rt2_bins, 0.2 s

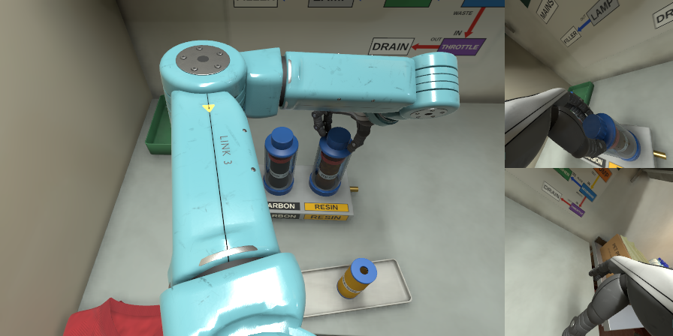R 460 -105 258, 0 0 -100, 100 0 0, 96, tips 15 -12 123, 21 106 124, 4 106 125. L 489 330 217, 0 0 -100, -29 -96 0, 48, tips 15 -15 125, 21 -78 126, 4 -78 125. Base. Camera 71 256 671, 48 32 -82, 53 -85 -2

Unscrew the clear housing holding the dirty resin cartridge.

0 128 128 128 128 128 128 0 128 128 128 128 128 128 128 128 128 128 128 128 128 128 128 117 128 128 128 128 129 127 128 128 128 128 128 128
